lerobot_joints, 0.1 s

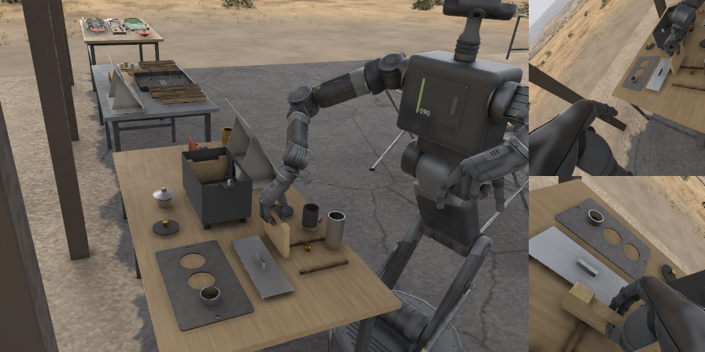R joints 53 46 -79 94 37 -66 72, 481 -237 106, -18 5 -98, 95 -25 -19, 13, tips 15 31 124, 24 59 125, 6 59 126, -9 40 59, -21 40 54. L joints -64 107 77 99 112 -65 -22, 455 338 444, 0 0 -100, -70 71 0, 96, tips 15 12 123, 24 -105 124, 6 -106 125, -10 -40 67, -22 -39 60. Torso joints 380. Base. Camera 1272 691 883, -55 -70 -45, -80 60 4
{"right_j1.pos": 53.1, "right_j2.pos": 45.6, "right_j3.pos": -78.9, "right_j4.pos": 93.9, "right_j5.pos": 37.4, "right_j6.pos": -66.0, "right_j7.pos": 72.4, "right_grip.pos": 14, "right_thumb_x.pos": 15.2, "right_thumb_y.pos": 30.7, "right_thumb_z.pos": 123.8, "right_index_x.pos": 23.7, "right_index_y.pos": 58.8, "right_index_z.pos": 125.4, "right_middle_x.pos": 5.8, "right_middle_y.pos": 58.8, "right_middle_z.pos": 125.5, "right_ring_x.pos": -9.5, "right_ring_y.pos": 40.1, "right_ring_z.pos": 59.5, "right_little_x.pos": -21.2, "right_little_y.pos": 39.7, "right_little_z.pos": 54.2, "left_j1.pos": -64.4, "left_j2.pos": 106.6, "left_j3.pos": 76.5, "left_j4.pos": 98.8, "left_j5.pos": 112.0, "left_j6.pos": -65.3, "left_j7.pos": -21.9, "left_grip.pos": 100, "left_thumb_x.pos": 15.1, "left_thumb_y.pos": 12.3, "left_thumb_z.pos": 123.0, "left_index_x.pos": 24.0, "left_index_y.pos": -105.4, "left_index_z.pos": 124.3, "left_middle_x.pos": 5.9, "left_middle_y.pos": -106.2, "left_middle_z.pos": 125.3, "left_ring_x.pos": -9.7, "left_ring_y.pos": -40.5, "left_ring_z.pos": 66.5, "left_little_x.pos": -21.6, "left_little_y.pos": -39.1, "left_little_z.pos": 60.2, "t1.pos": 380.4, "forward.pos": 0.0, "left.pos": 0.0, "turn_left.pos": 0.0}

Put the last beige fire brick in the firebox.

{"right_j1.pos": 54.6, "right_j2.pos": 46.5, "right_j3.pos": -78.0, "right_j4.pos": 96.1, "right_j5.pos": 38.9, "right_j6.pos": -68.4, "right_j7.pos": 71.9, "right_grip.pos": 0, "right_thumb_x.pos": 17.2, "right_thumb_y.pos": 52.7, "right_thumb_z.pos": 116.0, "right_index_x.pos": 21.6, "right_index_y.pos": 47.1, "right_index_z.pos": 121.1, "right_middle_x.pos": 6.0, "right_middle_y.pos": 47.1, "right_middle_z.pos": 120.3, "right_ring_x.pos": -9.5, "right_ring_y.pos": 41.2, "right_ring_z.pos": 57.1, "right_little_x.pos": -21.2, "right_little_y.pos": 40.7, "right_little_z.pos": 52.6, "left_j1.pos": -64.4, "left_j2.pos": 106.5, "left_j3.pos": 76.5, "left_j4.pos": 98.8, "left_j5.pos": 112.0, "left_j6.pos": -65.3, "left_j7.pos": -21.9, "left_grip.pos": 100, "left_thumb_x.pos": 15.0, "left_thumb_y.pos": 12.0, "left_thumb_z.pos": 123.1, "left_index_x.pos": 23.6, "left_index_y.pos": -105.5, "left_index_z.pos": 124.3, "left_middle_x.pos": 5.5, "left_middle_y.pos": -106.2, "left_middle_z.pos": 125.3, "left_ring_x.pos": -9.7, "left_ring_y.pos": -40.5, "left_ring_z.pos": 67.1, "left_little_x.pos": -21.2, "left_little_y.pos": -39.1, "left_little_z.pos": 60.4, "t1.pos": 380.5, "forward.pos": 0.0, "left.pos": 0.0, "turn_left.pos": 0.0}
